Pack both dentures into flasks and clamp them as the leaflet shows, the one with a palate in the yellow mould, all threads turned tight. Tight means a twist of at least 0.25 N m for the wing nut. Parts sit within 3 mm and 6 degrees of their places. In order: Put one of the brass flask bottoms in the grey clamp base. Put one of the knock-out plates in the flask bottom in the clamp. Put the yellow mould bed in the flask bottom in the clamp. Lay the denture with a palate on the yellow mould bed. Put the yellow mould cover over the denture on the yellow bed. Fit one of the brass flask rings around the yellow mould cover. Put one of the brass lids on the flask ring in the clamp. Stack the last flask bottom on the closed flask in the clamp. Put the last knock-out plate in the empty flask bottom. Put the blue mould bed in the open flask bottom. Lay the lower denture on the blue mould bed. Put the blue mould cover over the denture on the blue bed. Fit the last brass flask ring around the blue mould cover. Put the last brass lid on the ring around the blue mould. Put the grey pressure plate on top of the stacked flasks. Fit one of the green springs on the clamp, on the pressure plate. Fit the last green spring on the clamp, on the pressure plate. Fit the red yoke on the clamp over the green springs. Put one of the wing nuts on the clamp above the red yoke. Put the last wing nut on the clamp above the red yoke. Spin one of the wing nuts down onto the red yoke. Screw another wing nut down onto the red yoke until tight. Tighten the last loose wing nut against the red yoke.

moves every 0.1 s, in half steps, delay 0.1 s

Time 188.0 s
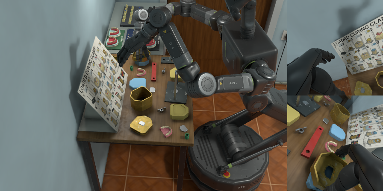C545 R491795630499600496483496402087t515491624i524594625m506594625r490543556l478542550e562753688 L488713514501600500599499515096t515512623i521394624m504394625r487393622l472396602e553720479

R503500497499498501500
R504504499t501539502i499475499
R503504500
hold
R501496499
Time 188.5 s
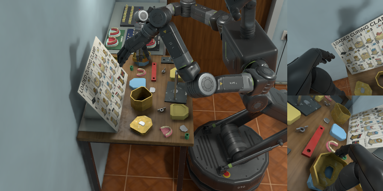C545 R491797630499600495484495401087t515491624i524593626m506594625r490543556l478542550e562754688 L488713514500600500599500515096t515512623i521394624m504394625r487393622l472396602e553720479

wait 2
R503500497t501529503i499482500m499482498
Rt500510502i500494500m500494500
Rt500499500i500501500m500501500
Rt500499500i500502500
Rt500499500i500502500m500502500
Ri500502500m500502500
Rt500499500i500506500m500507500r500499502l500499501
Ri500508499m500510500l501497503
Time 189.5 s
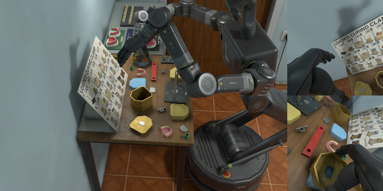C545 R491797630499600495484495401095t515487623i524597625m506597625r490543556l478542551e562754688 L488713514501600500599499515096t515512623i521394624m504394625r487393622l472396602e553720479

Rt501500500i499506499m500507500r500499505l500499504
Rr500499504l500499503
R501492499t500501500r500497504l500500506
R503468500t500502501r500499505l501499504
R500442500501502499500l501500504
